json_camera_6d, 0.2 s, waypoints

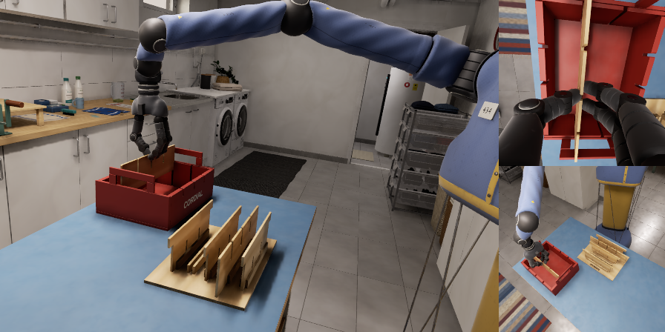R -300 -40 1109, -3 96 26, 96 11 -27, 0, tips 0 -12 175, 15 9 177, -15 9 177. Camera 1330, 10 -95 -29
{"arm": {"position": [-0.300, -0.040, 1.109], "rotation": [0.291, -0.244, 0.925, 0.956, 0.107, -0.272], "gripper": 0.000, "thumb": [0.000, -0.012, 0.175], "index": [0.015, 0.009, 0.177], "middle": [-0.015, 0.009, 0.177]}}

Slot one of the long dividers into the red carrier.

{"arm": {"position": [-0.303, -0.014, 1.117], "rotation": [0.291, -0.242, 0.926, 0.956, 0.109, -0.272], "gripper": 0.000, "thumb": [0.000, 0.006, 0.166], "index": [0.015, -0.005, 0.170], "middle": [-0.015, -0.005, 0.171]}}
